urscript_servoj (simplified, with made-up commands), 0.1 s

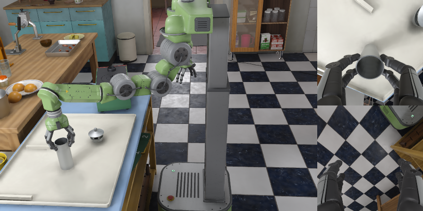R joints 92 -22 77 37 143 112 5, 65 -597 725, 0 0 -100, 69 72 0, 126, tips 18 -74 147, 18 74 147, -18 74 147, -18 -74 147. L joints 30 34 53 19 49 -133 51, 573 483 909, 0 0 -100, -85 -52 0, 44, tips 18 30 146, 18 -30 146, -18 -30 146, -18 29 146. Torso joints 641. Base. Camera -20 1629 1756, 12 -86 -49, -99 -10 -5
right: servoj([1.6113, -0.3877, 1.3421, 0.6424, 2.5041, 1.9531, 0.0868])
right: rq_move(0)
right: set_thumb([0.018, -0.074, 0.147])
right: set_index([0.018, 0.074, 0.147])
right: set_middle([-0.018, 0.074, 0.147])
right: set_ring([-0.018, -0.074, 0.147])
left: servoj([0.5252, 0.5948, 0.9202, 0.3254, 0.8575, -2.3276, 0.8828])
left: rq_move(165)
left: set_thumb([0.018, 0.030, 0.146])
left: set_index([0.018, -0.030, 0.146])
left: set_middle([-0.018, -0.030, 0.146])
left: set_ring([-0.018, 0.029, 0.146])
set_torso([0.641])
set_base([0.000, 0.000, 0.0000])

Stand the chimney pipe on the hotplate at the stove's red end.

right: servoj([1.6121, -0.3868, 1.3414, 0.6419, 2.5046, 1.9527, 0.0863])
left: servoj([0.5250, 0.5938, 0.9237, 0.3251, 0.8590, -2.3297, 0.8844])
left: rq_move(199)
left: set_thumb([0.018, 0.004, 0.136])
left: set_index([0.018, 0.006, 0.131])
left: set_middle([-0.018, 0.006, 0.131])
left: set_ring([-0.018, -0.005, 0.131])
set_base([0.000, 0.000, -0.0001])
